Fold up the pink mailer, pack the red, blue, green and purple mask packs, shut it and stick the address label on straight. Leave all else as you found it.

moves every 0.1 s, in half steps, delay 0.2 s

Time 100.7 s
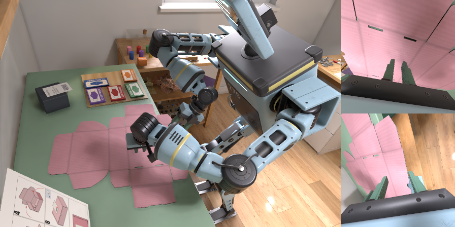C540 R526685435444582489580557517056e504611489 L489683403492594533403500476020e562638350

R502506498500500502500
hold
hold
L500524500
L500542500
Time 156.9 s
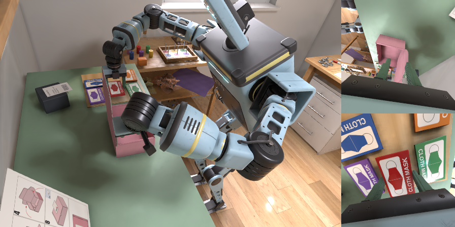C540 R449681501500600500594500534072e490605563 L483637381482586548406500465040e566610344

R520420461
R540434423e493460454
R548458394502502500500e485466427
R552484380e483476412
R551498374
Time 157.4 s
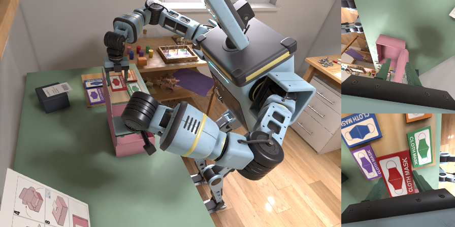C540 R454665490500600500594500534072e490598560 L483636381482586548406500465040e566610344

R548500372
R546500371
R546500371e503496383
R545506373
R542518381
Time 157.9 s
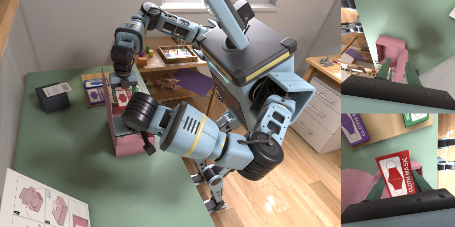C540 R468664456500600500594500533072e487595532 L483637381482586548406500465040e566610344

R531556412
R518594448
R505602479
R501586496
R500558502
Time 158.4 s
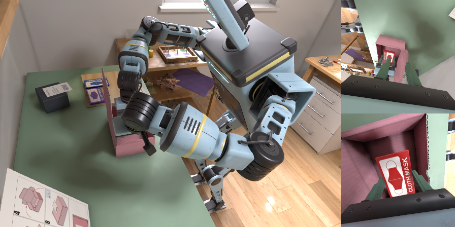C540 R476675433500600500594500533072e489602507 L483637381482586548406500465040e566610344

R500534502
R498516502
hold
hold
hold
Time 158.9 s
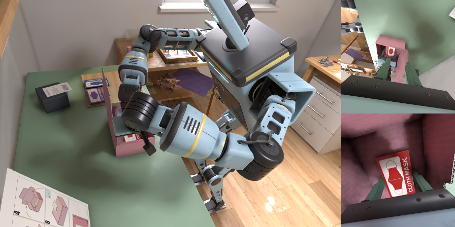C540 R476689432500600500594500534072e489610505 L483637381482586548406500465040e566610344

R500500500500500500516
hold
hold
hold
R500494500
R500470500
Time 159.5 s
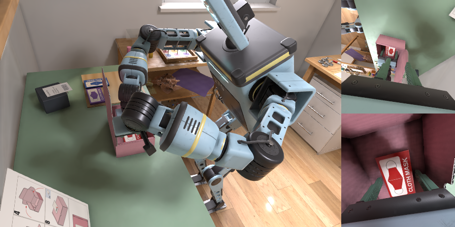C540 R476689432500600500594500534088e489610505 L483637381482586548406500465040e566610344

R500438502e503460507 Le498500500
R497402508e504440515
R493382521
R476410563
R461460609
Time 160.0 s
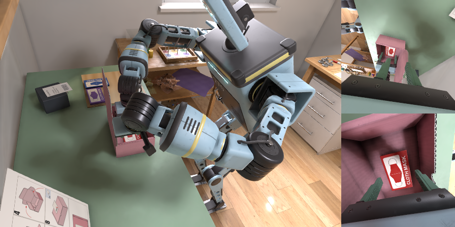C540 R476677433500600500594500534088e489603507 L483637381482586548406500465040e566609344

R452488632
R453496637e494492620
R454500635e503494614
R452500630502494500500e510502609
R445502623502470500500e512512595
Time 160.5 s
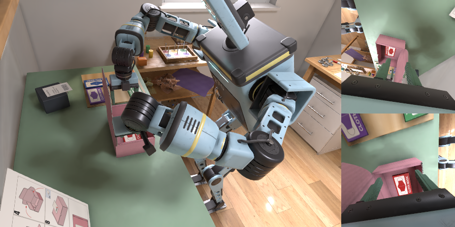C540 R467664456500600499594500533088e487595534 L483637381482586548406500465040e567609344

R438504614500444500500e512518579
R437504596500426498500
R441506580500418498500
R441504570500414500500
R441504570500414502500
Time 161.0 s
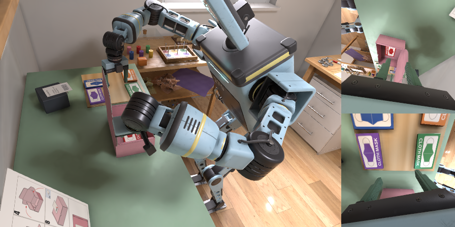C540 R451665492500600500576500565088e490598558 L483637381482586548406500465040e567609343

R441504570500414502500e503516519
R443504572500414500500e502512512
R443502568500416500500e503510509
R448504565500422500500
R462504549500442502500
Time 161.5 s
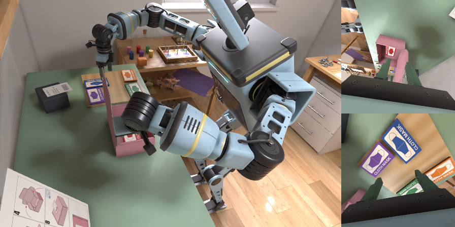C540 R437666509500600500515500599088e491604564 L483636381482586548406500465040e567609343

R477502529500464502500
R488500512500482500500
hold
hold
hold
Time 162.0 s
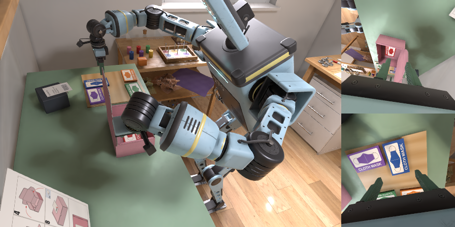C540 R426666522500600500462500592088e491606565 L483637381482586548406500465040e567609343

R502520500
R502542502
R501562506500498500500
R501568506
R501568504
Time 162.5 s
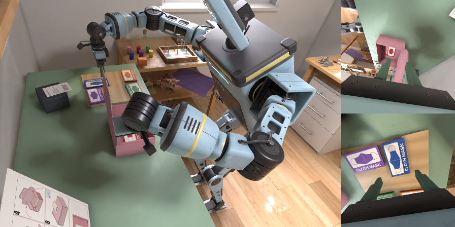C540 R426671522500600500461500592088e490608565 L483637381482586548406500465040e567609343

R502558500
R500540500
R500524500
R500510500
R500504500e500494498
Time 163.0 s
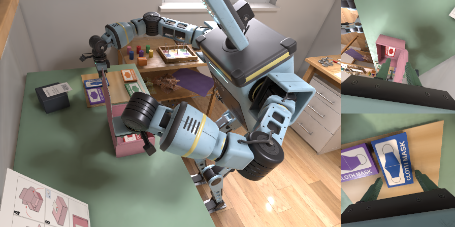C540 R427686523500600500460500592088e490615565 L483637381482586548406500465040e567609343

hold
R500500498500500500479
R500500500
hold
hold
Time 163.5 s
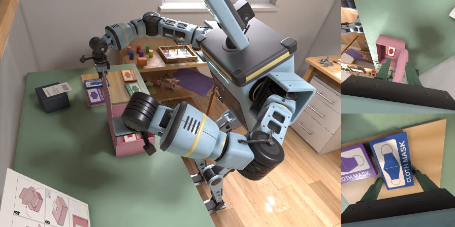C540 R426688523500600500460500592084e490615564 L483637381482586548406500465040e567609343

R500494498
R500486498
R500472500
R500462500500500500490
R500466500
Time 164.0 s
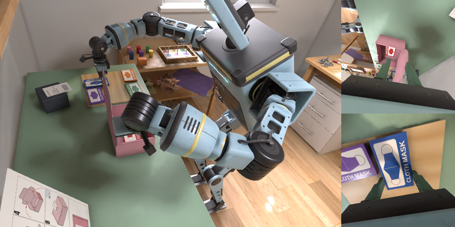C540 R426687523500600500460500592073e490614564 L483637381482586548406500465040e567609343

R500482500
hold
hold
hold
hold
R500462500
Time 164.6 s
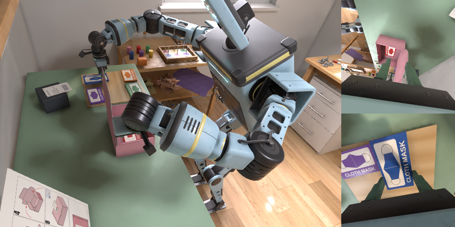C540 R426680523500600500460500592072e490612565 L483637381482586548406500465040e567609343

R505426495500506500500
R525420467500536502500
R545442442502566500500e505462497
R553466429502582498500e503466490
R557488428500584498500
